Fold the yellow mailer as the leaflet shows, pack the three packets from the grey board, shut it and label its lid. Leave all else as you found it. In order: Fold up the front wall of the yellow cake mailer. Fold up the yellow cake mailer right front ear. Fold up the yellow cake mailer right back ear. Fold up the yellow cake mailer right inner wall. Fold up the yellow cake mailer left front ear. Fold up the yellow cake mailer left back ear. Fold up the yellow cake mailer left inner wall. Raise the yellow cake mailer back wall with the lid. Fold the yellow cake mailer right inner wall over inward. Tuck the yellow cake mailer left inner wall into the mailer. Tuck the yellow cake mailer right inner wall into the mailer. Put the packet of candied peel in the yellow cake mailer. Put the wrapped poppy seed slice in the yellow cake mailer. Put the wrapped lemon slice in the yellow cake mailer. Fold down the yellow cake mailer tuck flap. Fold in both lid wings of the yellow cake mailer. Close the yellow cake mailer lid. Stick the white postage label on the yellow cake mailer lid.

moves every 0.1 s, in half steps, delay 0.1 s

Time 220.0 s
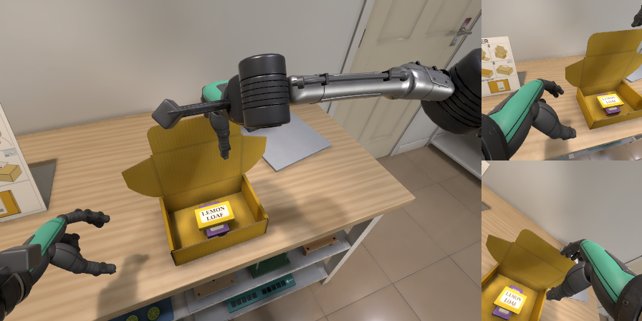C546 R490574345491597524465474590081t516498625i521593626m504595625r487595622l472596606e586547333 L441608301547582534547509412078t515500625i523408626m506407625r490460566l479461560e448573181

R473484570t499511500i500488500m500488500r500488500l500495502e486494493 Lt500489500i500511500m500512500
R477512560t500512500i500489500m500488500r500488500l500491502 Lt500489500i500511500m500512500
R486536534t500510500i500489500m500488500r500488500l500491502 Lt500489500i500511500m500511500
R495548513t500509500i500495500m500490500r500495500l500489501 Lt500491500i500505500m500505500
R501552502t500509500i500494500m500495500r500495500l500487500 Lt500498500i500504500m500504500
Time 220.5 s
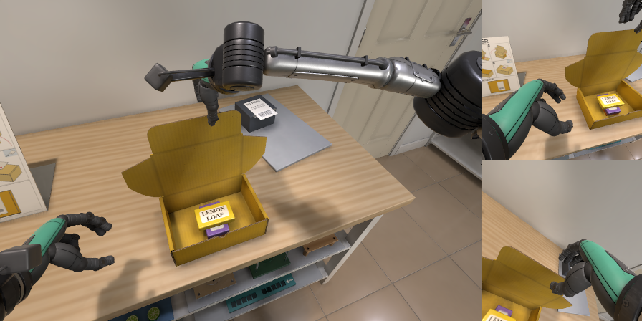C546 R485575360491597524465474590047t515514625i521577626m504576625r487576622l472586609e583547332 L441608302547582534547509412043t515483625i523425626m506425626r490460566l479461560e448573181

R501548497t500501500m500499500r500497500 Lm500501500
R501530497t501512498i500489499m500496499 Lt500497499i500504499m500504499r500499499l500500499
Rt500502500i501498500m500499500 Lt500498500i500501500m500501500r500499500
Rt501509498i500496499m500497499r500499500 Lt500496500i500501500m500502500
Rt500497500i500504500m500501500 Lt500499500i500499500m500499500
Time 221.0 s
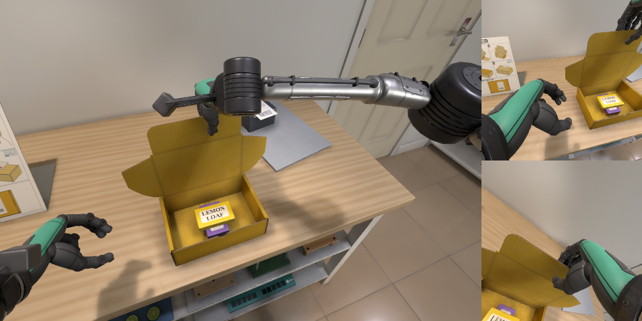C546 R485583360490596524465474590031t515524624i521569625m504571625r487573622l472575609e584552333 L441608301547582534547509412037t515479624i523428625m506428625r490460566l479461559e448573181

Lm500499500
Lt500501500
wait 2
Rt500504500i500496500m500496500r500495500l500494500
hold
Ri500496500m500496500r500495500l500494500
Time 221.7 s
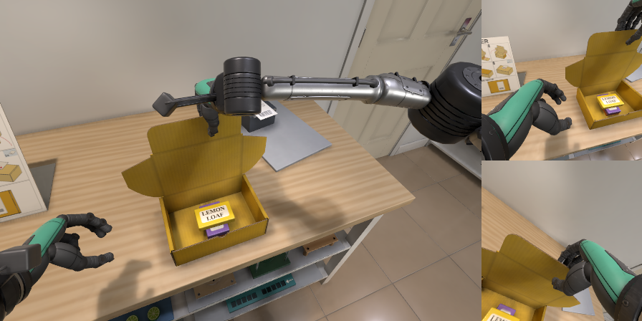C546 R485583360490596524465474590034t515522624i521571625m504571625r487571622l472573609e584552333 L441608301547582534547509412037t515479624i523428625m506427625r490459566l479461559e448573181

Rt500503500i500496500m500496500r500495500l500495500
Ri500496500m500496500r500495500l500495500
Rt500502500i500496500m500496500r500495500l500495500
Rt500503500i500495500m500496500r500495500l500495500
Ri500496500m500496500r500495500l500495500
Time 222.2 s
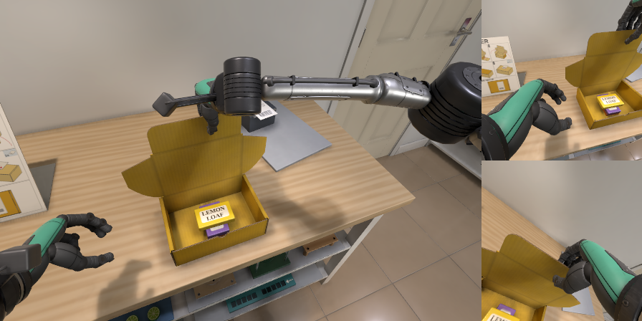C546 R485583360490596524465474590022t515527624i521565625m504565625r487563622l472564609e584552333 L441608301547582534547509412037t515479624i523428625m506427625r490459566l479461559e448573181

Rt499503500i500495500m500496500r500495500l500495500
Rt499503500i500495500m500496500r500494500l500495500
Rt500504500i500495500m500496500r500494500l500495500
Rt500504500i500495500m500496500r500494500l500495500
Rt500504500i500495500m500496500
